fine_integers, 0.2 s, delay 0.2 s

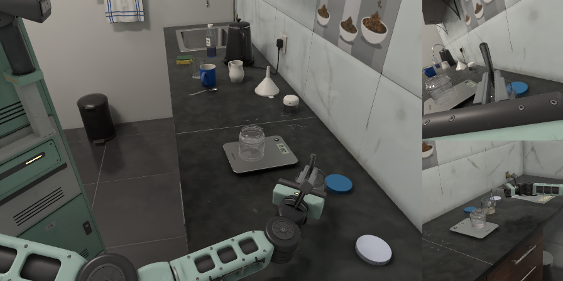R 717 548 134, -11 99 8, 99 11 -1, 9. Camera 895 -84 659, -51 65 -56, 81 59 -4
71738,54829,13381,-10764,-11935,-11582,886

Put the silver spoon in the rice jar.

71756,54813,12570,-10775,-11938,-11587,0
